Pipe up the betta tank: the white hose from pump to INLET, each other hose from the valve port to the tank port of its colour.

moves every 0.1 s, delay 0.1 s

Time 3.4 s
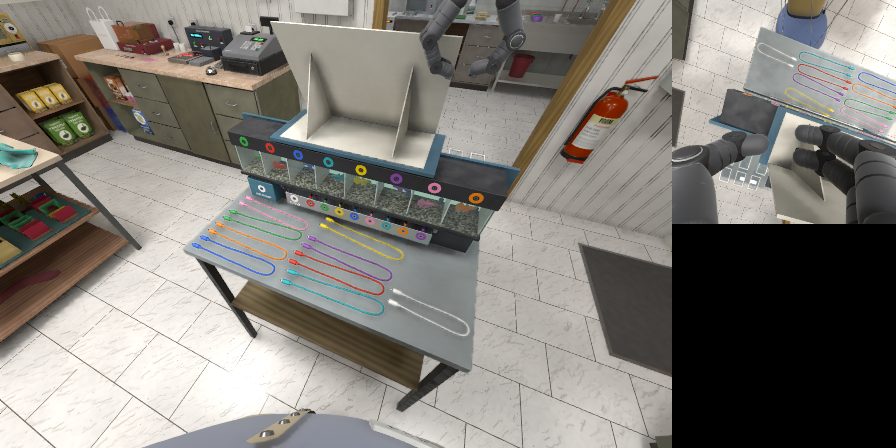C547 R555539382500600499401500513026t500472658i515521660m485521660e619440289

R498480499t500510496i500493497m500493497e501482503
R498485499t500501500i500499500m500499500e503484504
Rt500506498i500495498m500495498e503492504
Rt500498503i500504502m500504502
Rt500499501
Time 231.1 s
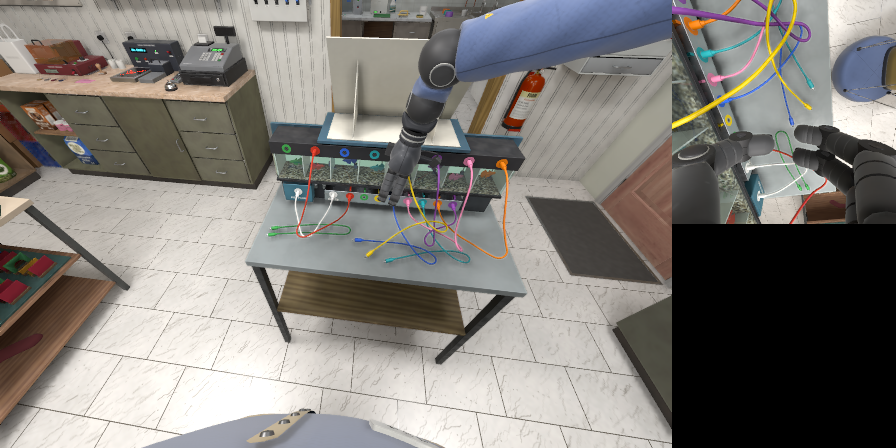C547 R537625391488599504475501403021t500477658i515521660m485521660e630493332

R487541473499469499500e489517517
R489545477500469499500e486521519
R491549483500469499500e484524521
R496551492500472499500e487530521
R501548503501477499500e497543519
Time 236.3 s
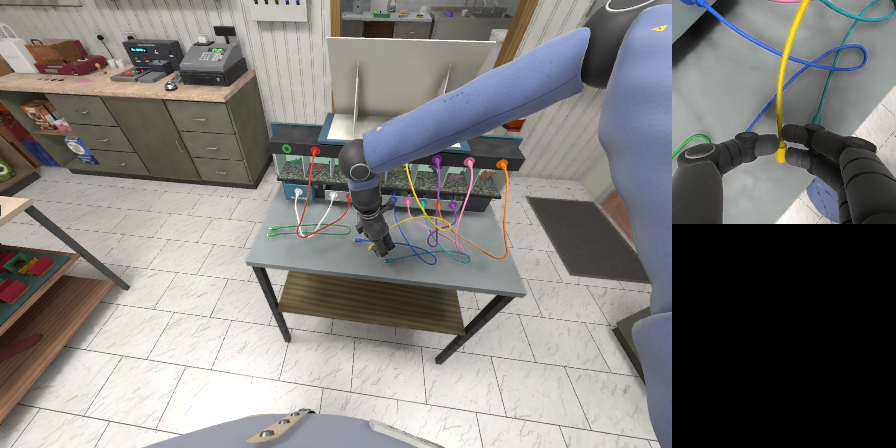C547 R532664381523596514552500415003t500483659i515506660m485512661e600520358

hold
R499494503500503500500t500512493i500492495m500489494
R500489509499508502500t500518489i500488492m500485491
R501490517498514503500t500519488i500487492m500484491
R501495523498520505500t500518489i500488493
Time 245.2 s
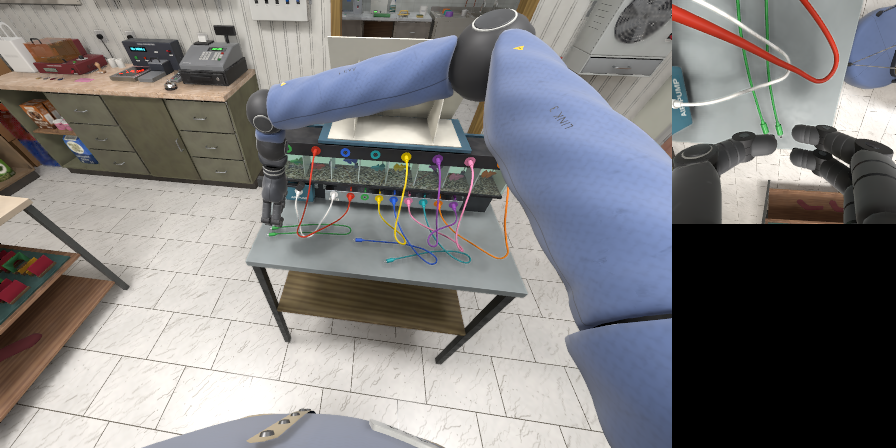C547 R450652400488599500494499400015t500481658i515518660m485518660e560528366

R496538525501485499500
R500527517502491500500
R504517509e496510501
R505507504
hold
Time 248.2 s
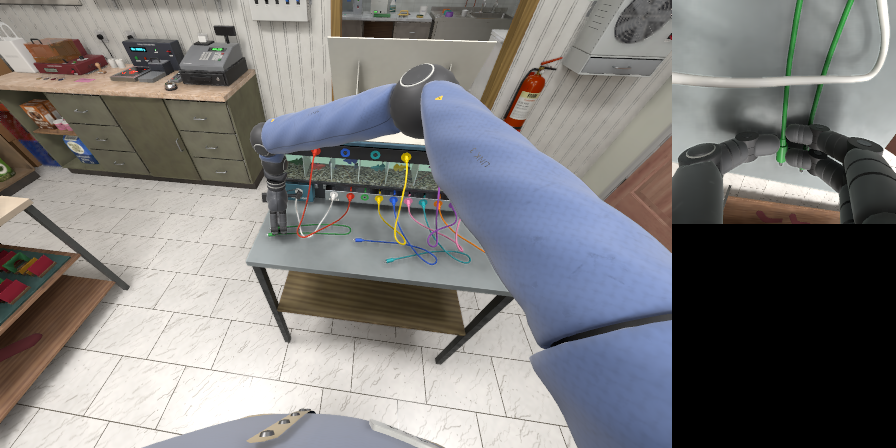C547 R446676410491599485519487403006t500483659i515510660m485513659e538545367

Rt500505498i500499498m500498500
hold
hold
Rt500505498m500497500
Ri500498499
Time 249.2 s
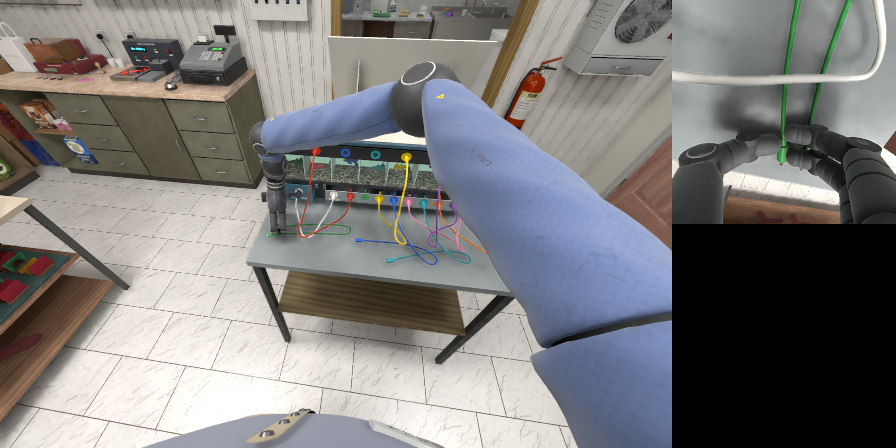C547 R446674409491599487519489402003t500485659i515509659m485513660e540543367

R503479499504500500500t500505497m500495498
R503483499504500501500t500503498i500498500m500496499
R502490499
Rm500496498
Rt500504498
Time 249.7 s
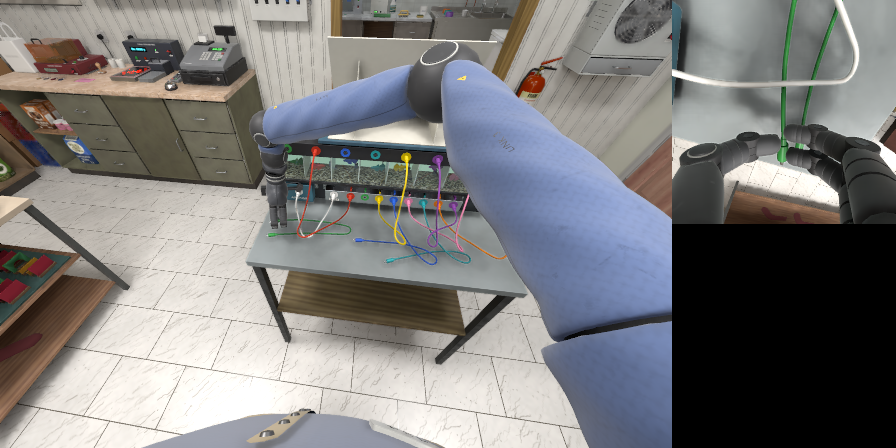C547 R447667410490599492519494402004t500485659i515509660m485513661e545538367

hold
R499498497500501500500t500505497i500497499m500495498
R499492491500504500500t500508495i500495497m500493496
R499486483500509500500t500510495i500494497m500492496
R498486470501517500500
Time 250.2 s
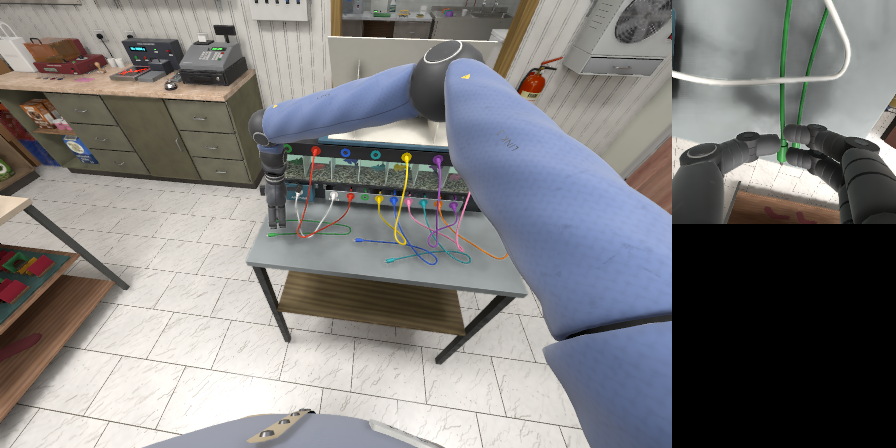C547 R447664406490599493512494401003t500485660i515508660m485513661e548536367

R497488458500524500500t500511493i500494496m500490495e521502501
R496489451500528501500t500513492i500492495m500489494
R498487451500530501500t500514491i500491495m500487494
R503479455500529500500t500515490i500491495m500486493
R509470462500527500500t500516490i500491495
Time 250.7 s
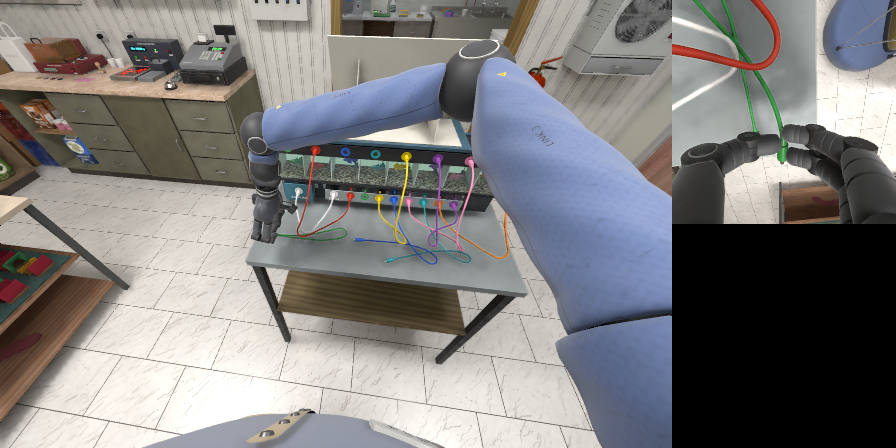C547 R446657384487599500466495406002t500485660i515506659m485513661e558537368

R516459474500523500500t500516489i500490494m500485492
R523451486500519500500t500517489e528473495
R529448497500516500500t500517488i500490494m500484492e531467492
R532449505500514500500t500518488i500489494
R536454513500515500500
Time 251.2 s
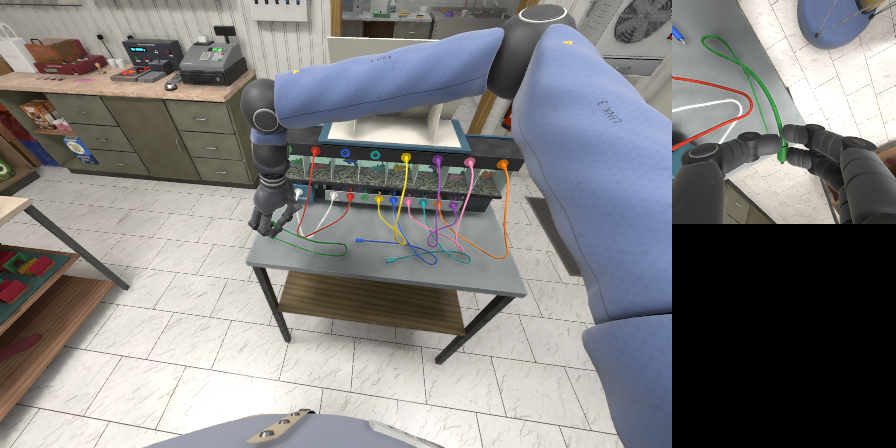C547 R458634375487599507433497426001t500486660i515506659m485513661e573526365

R539460521500517499500t500519487i500489493m500483491
R541470527500520499500e531474487
R541478531500521499500t500520486i500488492m500482490e525464484
R542486535501522499500e520460482
R542494537501522499500e516461481
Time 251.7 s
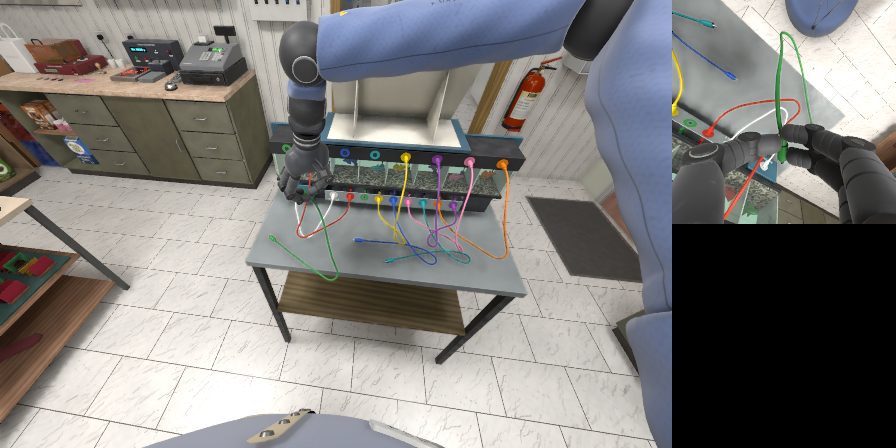C547 R483617392492599513409498459001t500486661i515505660m485513661e593506356

R543504537501522499500e516481488
R544513535501521499500e520505496
R542525532501518499500e520519501
R539534528501516499500e517526504
R533541522501513499500e514530506
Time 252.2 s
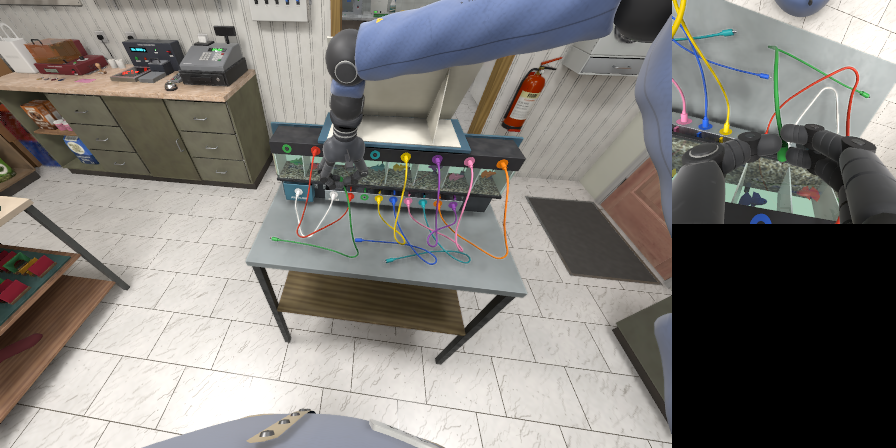C547 R507627411498599515400499496001t500486661i515505659m485513661e602507353

R529546518502511499500e512532506
R526549516502509499500e510534506
R523549516501508499500e507535507
R518543514501506500500e506538507
R512536511501504500500e507537505
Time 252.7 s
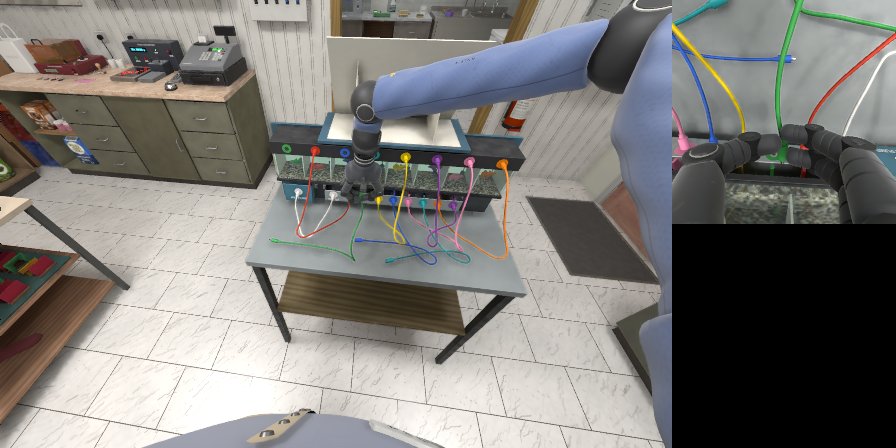C547 R522653421502599516401500513001t500486661i515505659m485513661e607525356

R506527507e502526504
R501517504
R499507501
hold
hold
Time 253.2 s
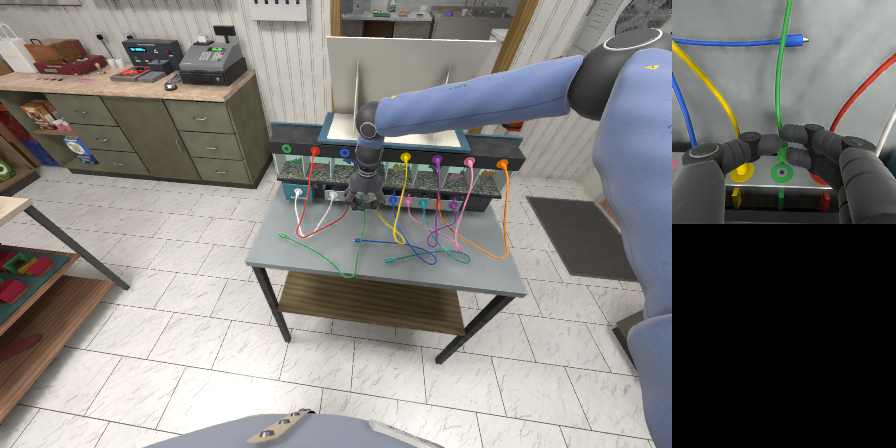C547 R524662423502599516401500515001t500486661i515505659m485513661e607532357

R499499499
hold
hold
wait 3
R498498499
hold
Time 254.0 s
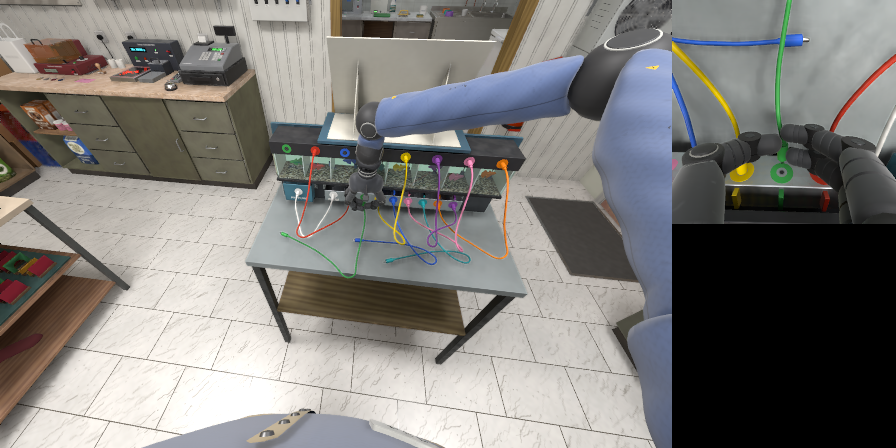C547 R524662423502599517401500514001t500486661i515505659m485513661e607532357

hold
hold
R500498504503501499500
R500497509505502499500
R499498508504502499500
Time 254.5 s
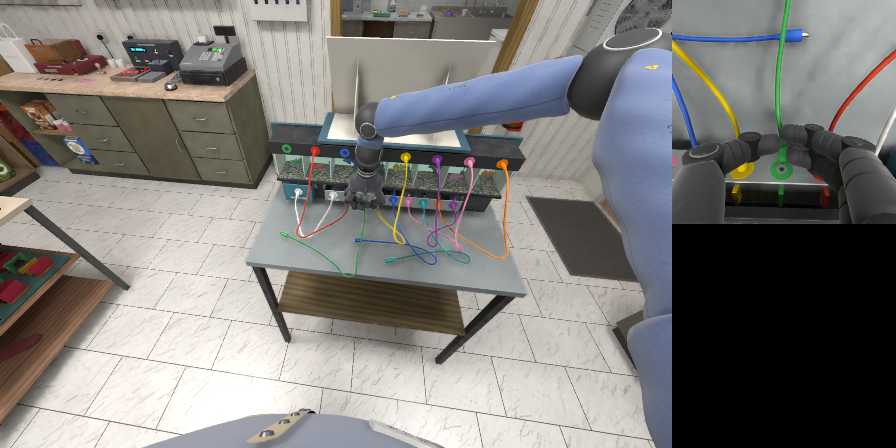C547 R524662425503598519401500515001t500486661i515505659m485513661e607532358

R500500506
R500500505
R500499504
hold
hold
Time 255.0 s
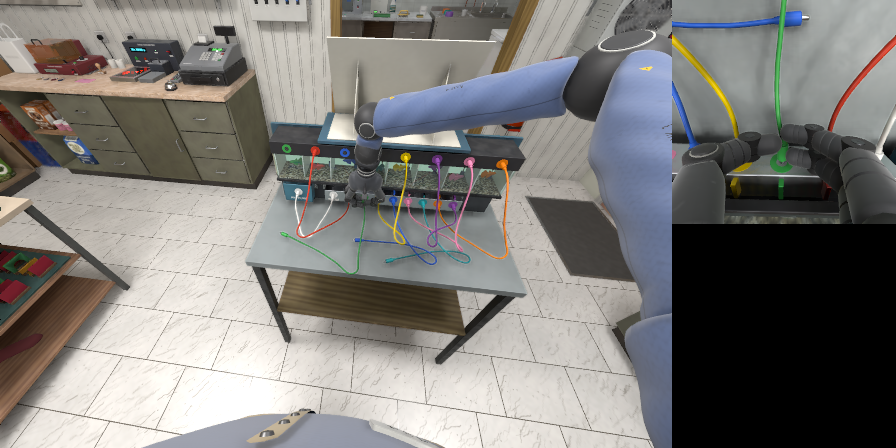C547 R524662428504598521401500517001t500486661i515505659m485513661e606533358

hold
R500499503t500524481i500484489m500478487
R500498503500499500500t500525481m500477487
R500498503i500484489
R500498503t500526480
R501498506i500484489
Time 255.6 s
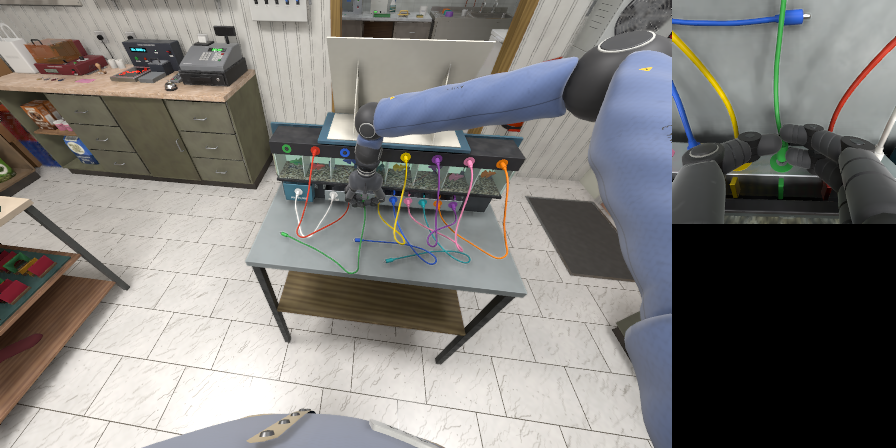C547 R524662428503598521401500516000t500486661i515504659m485513661e606533358

R501498508
R501498511
R502497514
hold
R501498509501500500500
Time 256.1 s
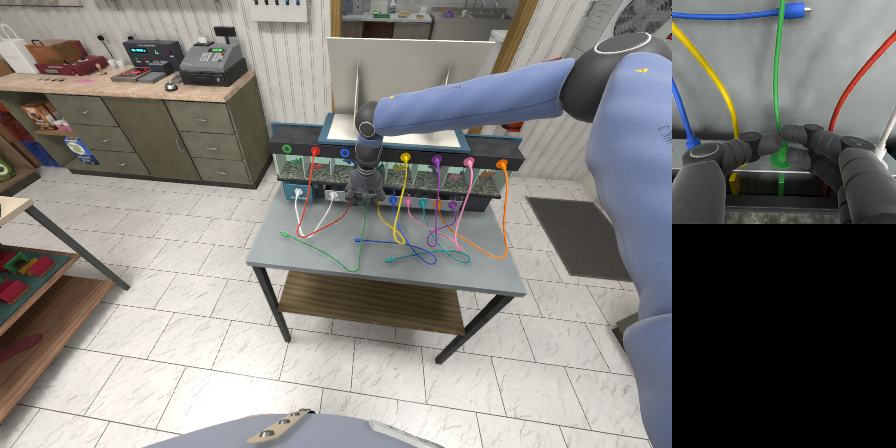C547 R525662431503598521401500516000t500486661i515504659m485513662e606534359

R500498505
R500498501
R499498501
R499498501
hold
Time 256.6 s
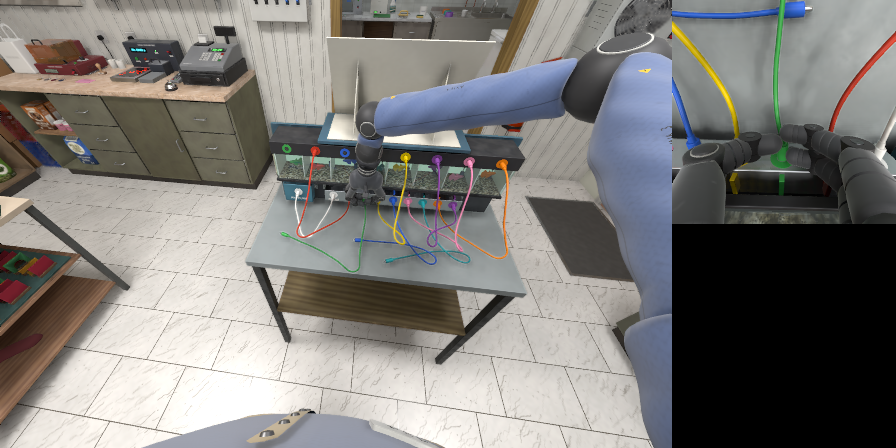C547 R525662430503598522401500515000t500486661i515504659m485513662e606533358

hold
R499498500t500523482i500486491m500479487
R499498499t500512490i500497496m500489492
Rt500500496i500509500m500500497
Rt500495498i500513501m500505498
Rt500494499i500513502
R499497498t500494499i500510502m500505500
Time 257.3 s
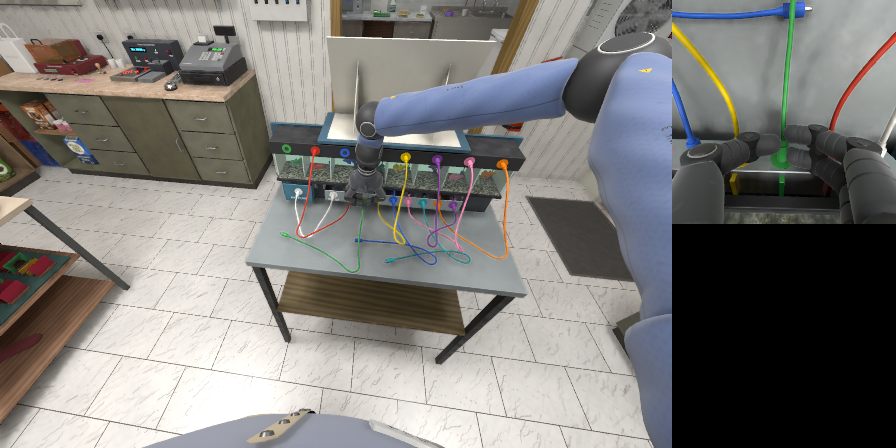C547 R525662429503598522401500516008t500484659i515513659m485515660e606533358

R498493492500499500500t500498500i500503501m500502500
R497487484500497500500e506490496
R496488470500494500500i500498500e510489494
R494493456499490500500t500501500e516493492
R493499445499487500500e517497492
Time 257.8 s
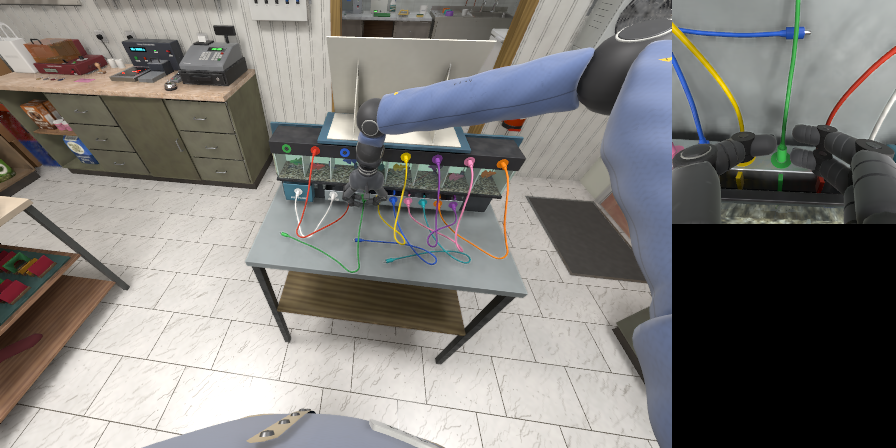C547 R524658419502598522400500509015t500480659i515518660m485518660e612528355

R493504440498486500500e518500492
R491508438498485499500e515503494
R488508438498483499500e511505496
R481504440498480499500e504502499
R474499444497477499500e493498503
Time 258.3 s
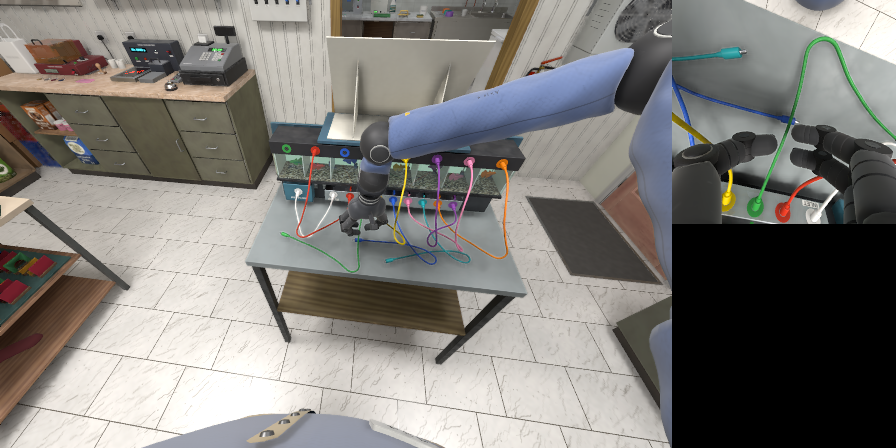C547 R520661390497598520401500483014t500481658i515518660m485518660e617528352

R464492456497473499500e485493506
R455485470497471499500e475490509
R448479485497471499500e465486511
R443476498498471498500
R439482506498474498500
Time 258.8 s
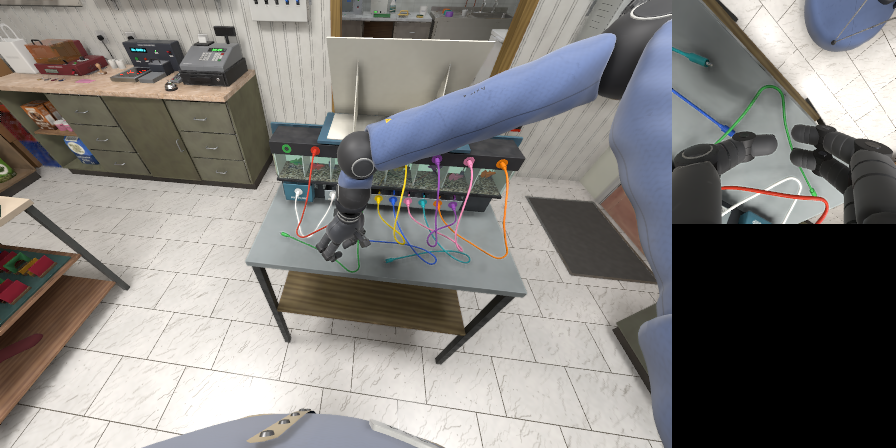C547 R496654370489599512426501433014t500481658i515518660m485518660e599520358

R437492510498479499500e447499514
R438503513499486499500e444506514
R441513516499491499500e442514513
R445523519e445521511
R452528522500499500500
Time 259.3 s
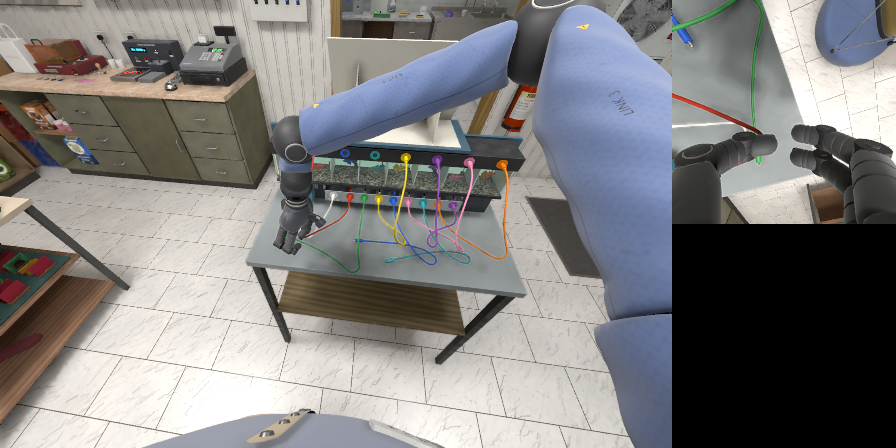C547 R463655377490599505450499413014t500481658i515518660m485518660e567524365

R467526526500499499500
R483523529501499499500
R502517531501498500500
R517511530501498501500
R520505523501498501500e514501500
